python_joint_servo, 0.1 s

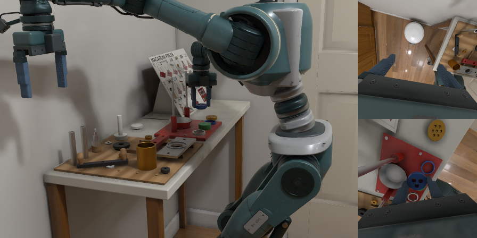R joints 108 65 -124 136 -99 72 -55, 308 -241 100, 1 0 -100, -81 -59 -1, 47. L joints 114 -5 94 82 66 91 103, 421 509 301, 0 0 -100, 0 -100 0, 110. Torso joints 353. Base. Camera -170 1225 455, 35 -90 -26, -93 -36 -3
right.servo_j([1.877, 1.133, -2.165, 2.381, -1.722, 1.260, -0.964])
right.gripper.move(0.047)
left.servo_j([1.994, -0.088, 1.647, 1.436, 1.149, 1.592, 1.803])
left.gripper.move(0.110)
torso.move(0.353)
base.move(0.000, 0.000, 0.000)

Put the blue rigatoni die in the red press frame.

right.servo_j([1.753, 1.249, -2.157, 2.422, -1.865, 1.264, -1.086])
right.gripper.move(0.037)
left.servo_j([1.993, -0.087, 1.647, 1.435, 1.149, 1.592, 1.804])
